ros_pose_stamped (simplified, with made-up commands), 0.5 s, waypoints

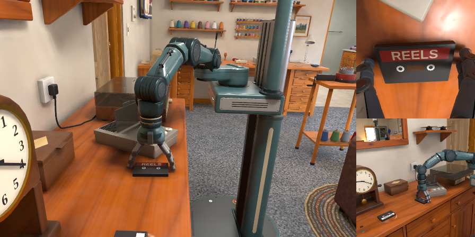R 368 469 856, -1 -1 -100, -100 -5 1, 106, tips 0 -63 122, 10 62 123, -10 62 123. Camera 296 1136 1237, 0 -94 -33, -100 -1 4
pose: {position: {x: 0.3679, y: 0.4694, z: 0.8560}, orientation: {x: 0.724, y: -0.690, z: -0.002, w: 0.006}}
gripper: {position: 0.1059}
thumb: {thumb_x: 0.0000, thumb_y: -0.0634, thumb_z: 0.1223}
index: {index_x: 0.0097, index_y: 0.0624, index_z: 0.1233}
middle: {middle_x: -0.0097, middle_y: 0.0624, middle_z: 0.1233}

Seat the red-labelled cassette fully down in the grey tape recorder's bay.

pose: {position: {x: 0.3679, y: 0.4697, z: 0.8561}, orientation: {x: 0.725, y: -0.689, z: -0.002, w: 0.007}}
gripper: {position: 0.0814}
thumb: {thumb_x: 0.0000, thumb_y: -0.0518, thumb_z: 0.1225}
index: {index_x: 0.0097, index_y: 0.0516, index_z: 0.1231}
middle: {middle_x: -0.0097, middle_y: 0.0516, middle_z: 0.1231}
